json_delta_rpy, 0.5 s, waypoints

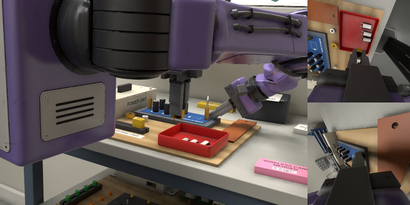R 615 -84 37, -8 78 -62, 7 -62 -78, 0. L 406 -96 91, 1 0 -100, -99 -11 -1, 15. Base. Camera -258 -519 288, 78 58 -23, 61 -79 5

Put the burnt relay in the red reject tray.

{"right": {"position": {"x": -0.8, "y": 0.4, "z": -16.9}, "rotation": {"roll": -1.5, "pitch": 0.0, "yaw": 0.2}}, "left": {"position": {"x": 2.1, "y": -1.0, "z": -44.7}, "rotation": {"roll": 0.0, "pitch": 0.2, "yaw": 0.0}, "grip": 0.00}, "base": {"forward": 0.2, "left": 0.0, "turn_left": 0.0}}
